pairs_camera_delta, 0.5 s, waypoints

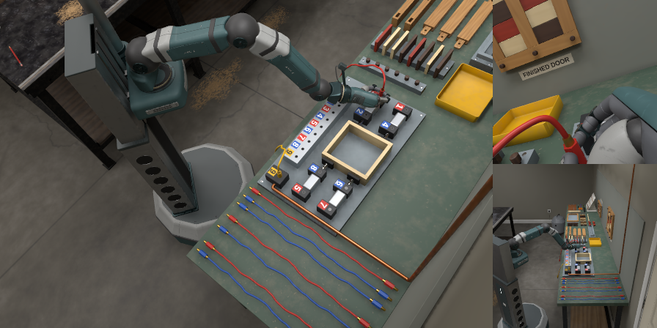R 480 -250 1430, 80 -30 52, 57 65 -51, 2, tips 19 33 107, 19 55 108, 6 45 63. Base. Camera 2100, -16 -47 -87

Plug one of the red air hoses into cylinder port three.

position x=-1 y=+6 z=+10 rotation rx=+0.1 ry=+0.2 rz=-0.1 grip=-2 thumb thumb_x=+4 thumb_y=+24 thumb_z=-12 index index_x=+7 index_y=-26 index_z=-24 middle middle_x=+0 middle_y=+0 middle_z=+0
